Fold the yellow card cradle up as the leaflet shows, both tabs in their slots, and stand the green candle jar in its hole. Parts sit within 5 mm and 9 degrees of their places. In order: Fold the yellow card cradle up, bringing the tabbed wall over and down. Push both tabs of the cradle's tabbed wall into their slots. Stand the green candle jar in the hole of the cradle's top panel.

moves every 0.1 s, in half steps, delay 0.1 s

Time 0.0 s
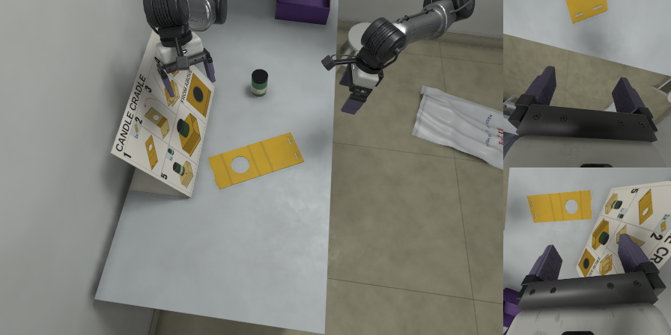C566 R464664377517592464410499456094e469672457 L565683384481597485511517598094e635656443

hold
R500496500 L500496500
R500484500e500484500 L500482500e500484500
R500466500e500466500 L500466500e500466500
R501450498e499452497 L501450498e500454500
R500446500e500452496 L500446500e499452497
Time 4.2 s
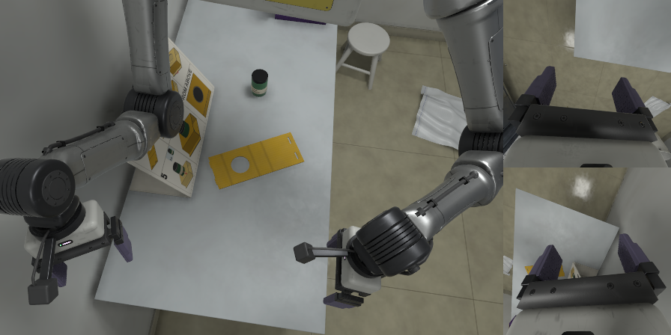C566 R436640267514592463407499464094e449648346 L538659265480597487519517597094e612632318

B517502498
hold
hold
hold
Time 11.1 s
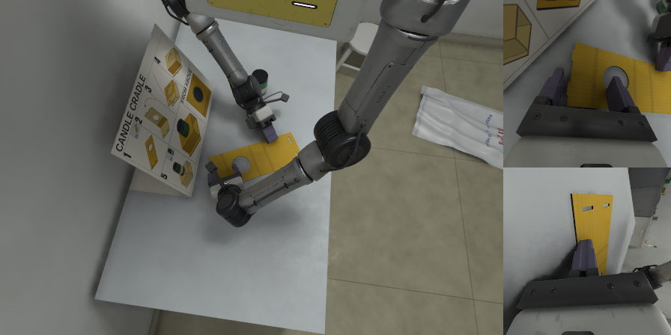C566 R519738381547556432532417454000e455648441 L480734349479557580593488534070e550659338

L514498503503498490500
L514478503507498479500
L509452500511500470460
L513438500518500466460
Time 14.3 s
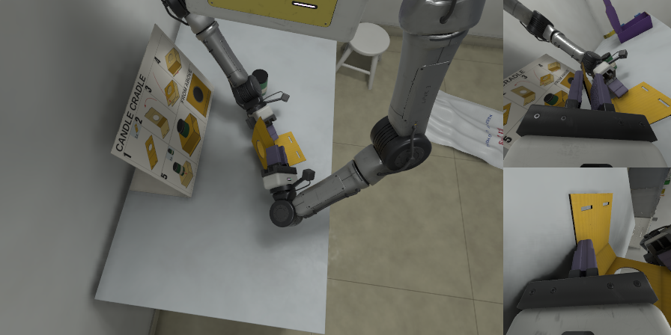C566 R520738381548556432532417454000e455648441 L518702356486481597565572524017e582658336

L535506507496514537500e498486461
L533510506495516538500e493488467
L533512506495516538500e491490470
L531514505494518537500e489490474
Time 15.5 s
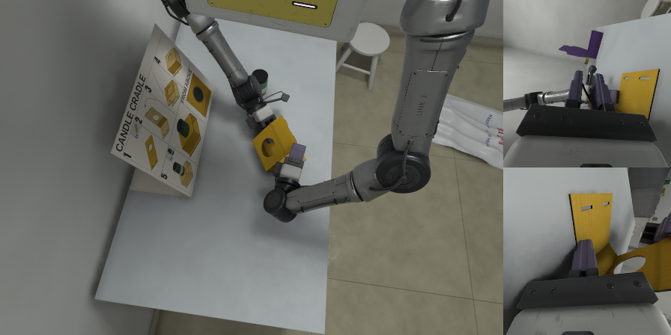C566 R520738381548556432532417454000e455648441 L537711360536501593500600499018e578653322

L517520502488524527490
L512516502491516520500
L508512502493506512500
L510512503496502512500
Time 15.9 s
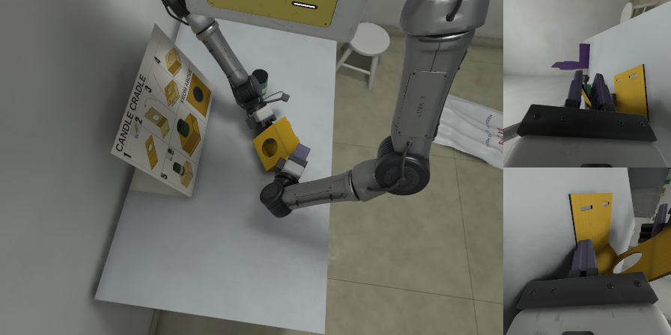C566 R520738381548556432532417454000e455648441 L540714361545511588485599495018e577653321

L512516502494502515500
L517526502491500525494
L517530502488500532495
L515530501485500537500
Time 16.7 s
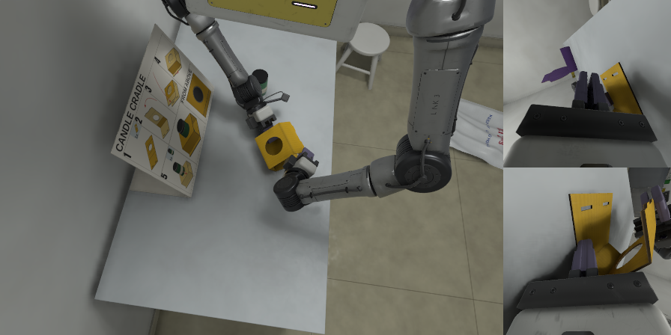C566 R520738381548556432532417454000e455648441 L544724362534542584447582480005e589650321

L503518495486500540500
L501516494486500540500
L500516496484498539500
L498518495485498537500
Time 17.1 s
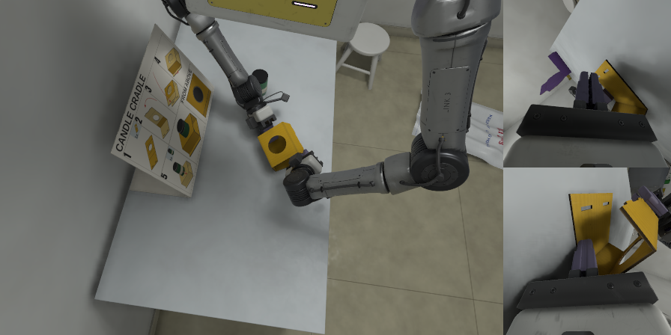C566 R520738381548556432532417454000e455648441 L544728363523556579429566475002e594649321

L498516495487498538500
L497516494486498540500
L497514494487498538500
L497510494489500533500
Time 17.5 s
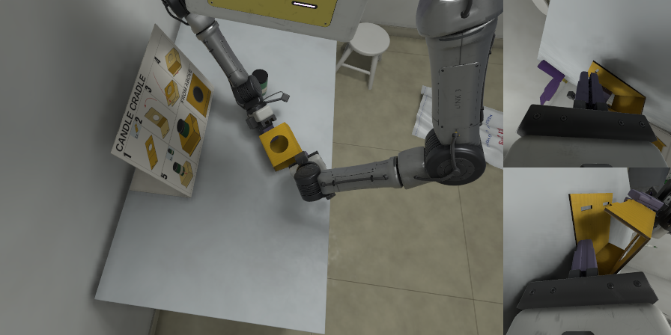C566 R520738381548556432532417454000e455648441 L544731362507568573415542469002e602647324

L498508495491500525500
L499504493496498516500
hold
hold
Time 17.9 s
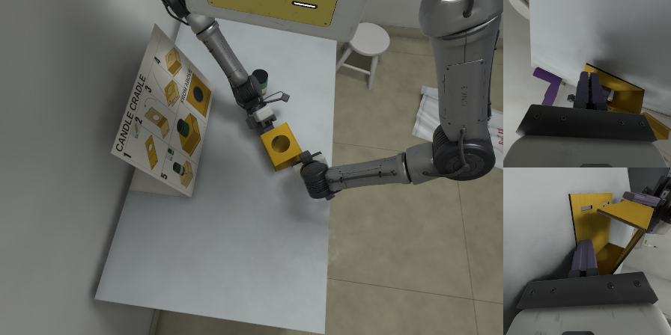C566 R520738381548556432532417454000e455648441 L543733362497572570410528467002e606646326

L501494498504496493500
L502488501508494484500
L502482501511494474500
L502480501514496469500
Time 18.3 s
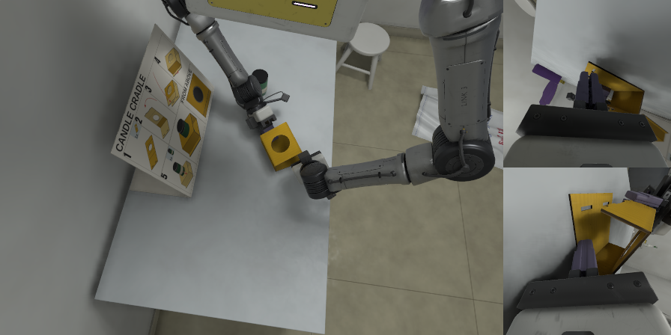C566 R520738381548556432532417454000e455648441 L544731362502569572414538466002e605646325

L500478500516498465500
L500476500516500465500
L500476500516500465500
L500476500517500464500
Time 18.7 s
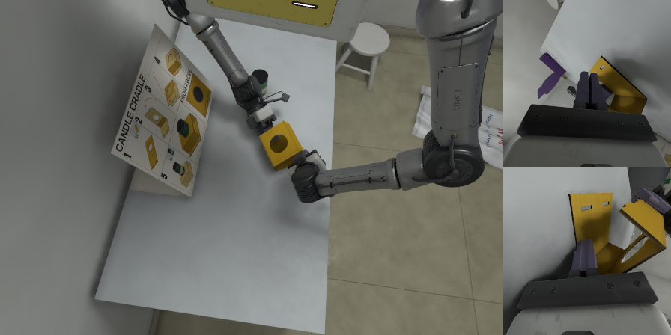C566 R520738381548556432532417454000e455648441 L544727362516560578425559469002e601647323

L498476499517500464500
L496476498516500465500
L495476497514500465500e465506486
L495474497515500463500
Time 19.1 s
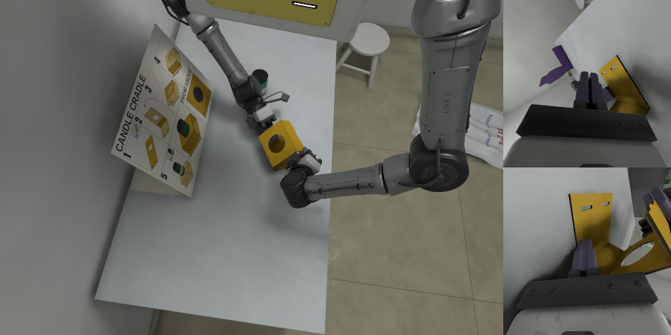C566 R520738381548556432532417454000e455648441 L544722362530546584443579477002e594649321

L492474498515500463500
L492474498516500465500
L488474496516500465500
L488476496514500465500
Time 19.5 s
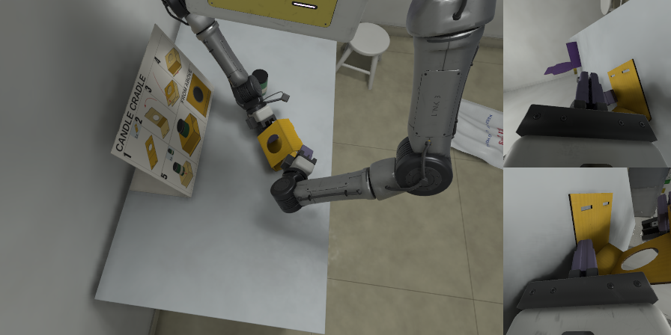C566 R520738381548556432532417454000e455648441 L542716362540525588469594487002e585651319

L487476495514500465500
L487476495514500465500
L485476494517500464500e456500488
L483478493516500465528e450494478
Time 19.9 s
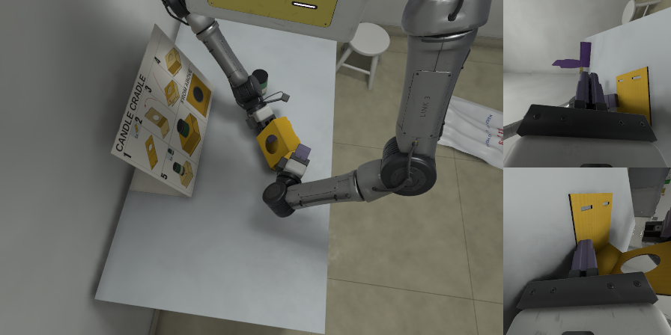C566 R520738381548556432532417454000e455648441 L540711361543507590491600496002e580652320

L483482493513502471500e456492477
L489486494509502478500e468494483
L498492492505498487500e489494487
L503496486501492494500
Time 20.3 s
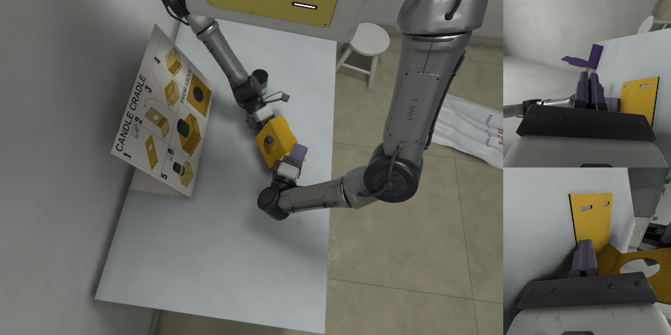C566 R520738381547556432532417454000e455648441 L537708359542491590511599505012e571650315

L500498475501486494500
L495496468501484489500
L486496470502486488500
L484496478502488488500
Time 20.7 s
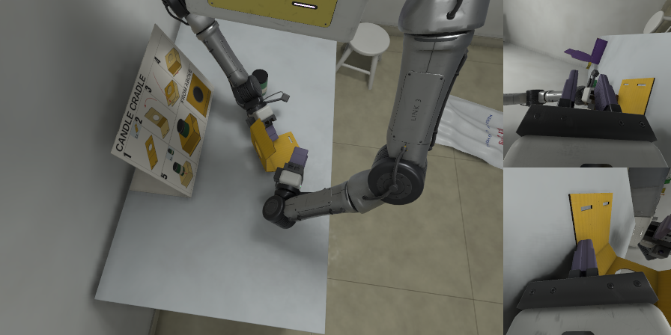C566 R520738381547556432532417454000e455648441 L537707354534488593516598506030e573650314

L487496491502494492500
L495498497502498496500
hold
hold
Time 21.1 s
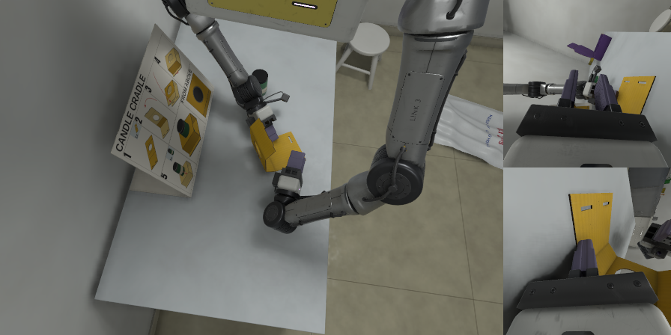C566 R520738381547556432532417454000e455648441 L535707352529486594521597508030e572650314

hold
L487502495501500498518
L473502490500498496500
L457502484502496492500
L448502479503496490500
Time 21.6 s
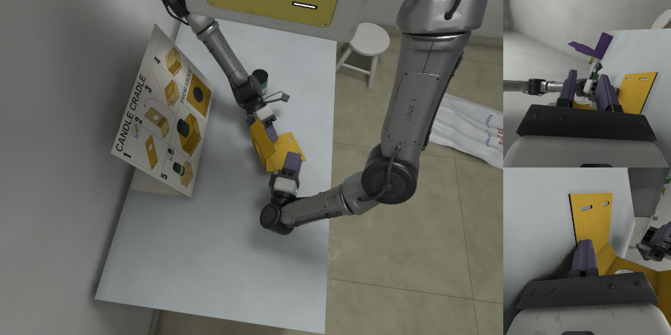C566 R520738381547556432532417454000e455648441 L531707351528485595523597509038e570650315

L441504478503494490500
L444502482502496492500
L462502495
L479500514501498498500
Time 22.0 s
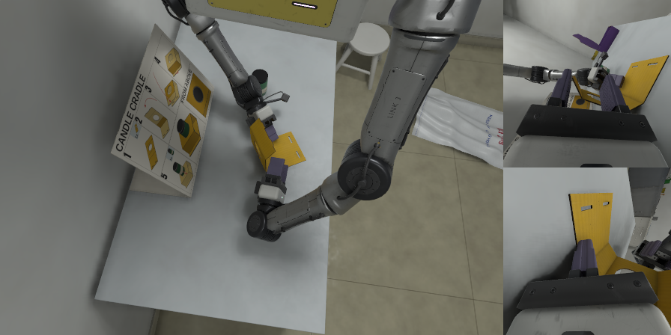C566 R520738381547556432532417454000e455648441 L520707347524481595528595512048e558651317

L491500522
L493500521
L492500516
L495500513e496498500
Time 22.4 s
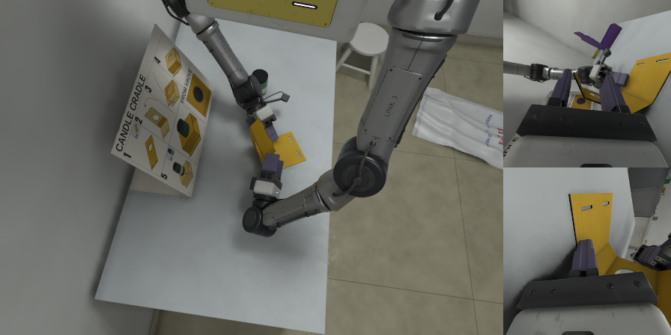C566 R520738381547556432532417454000e455648441 L518707351523481595529595512048e556652319

L495500509e495498497
hold
hold
L501500498500500500460
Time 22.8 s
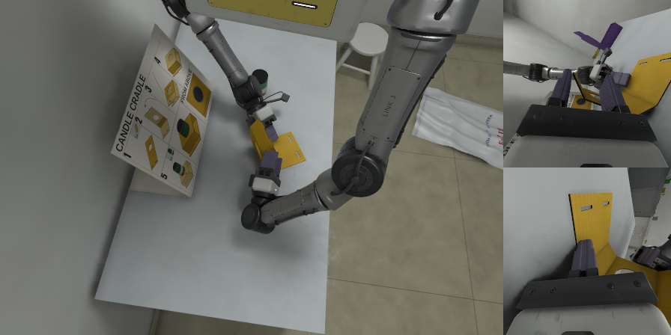C566 R520738381547556432532417454000e455648441 L517707353523481595529595512048e556652319

L501500498500500500460
L500500500500500500460
L498500499500500500460
L498500499500500500466
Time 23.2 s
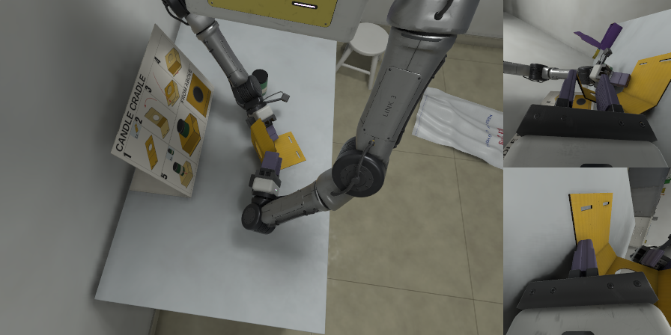C566 R520738381547556432532417454000e455648441 L517707353523481595529595512030e556652319

hold
hold
hold
hold
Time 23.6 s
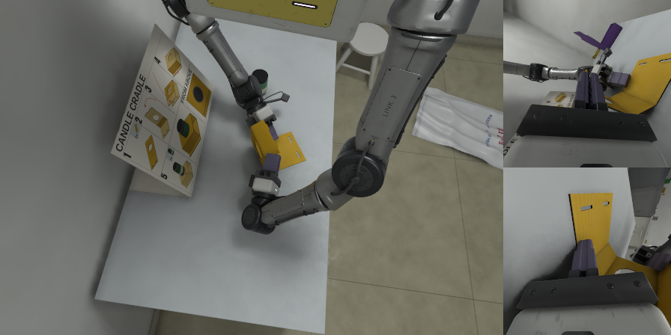C566 R520738381547556432532417454000e455648441 L517707352523481595529595512003e556652319

hold
L500500500499500502500
L507500504495500509500
L514500508493500517500
L524502510489500526500
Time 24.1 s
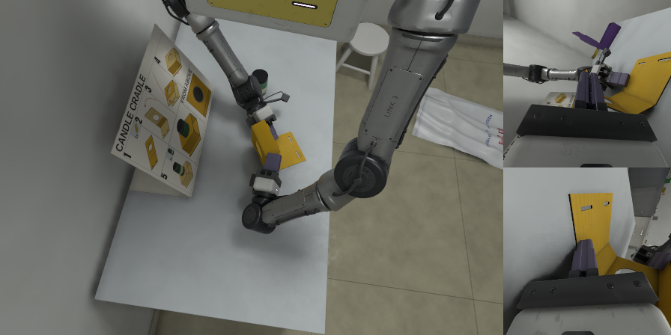C566 R520738381547556432532417454000e455648441 L518707353524483596526596510002e557652319

L529504513488500532500
L532506512486500535500
L531508514486500535500
L531510514486500535500
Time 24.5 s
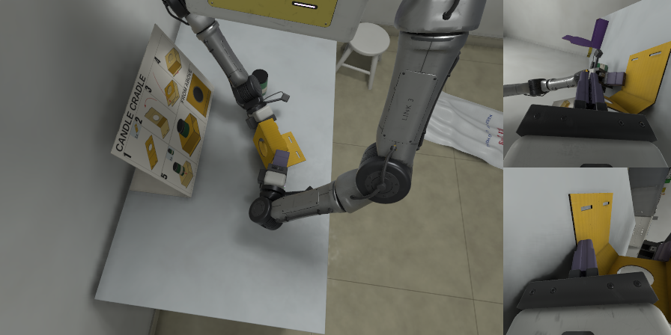C566 R520738381547556432532417454000e455648441 L525709356527500596501600500002e569650315

L531512514486500535500
L529514513486500535500
L527516512486500535500
L527518512486500535500e543488496
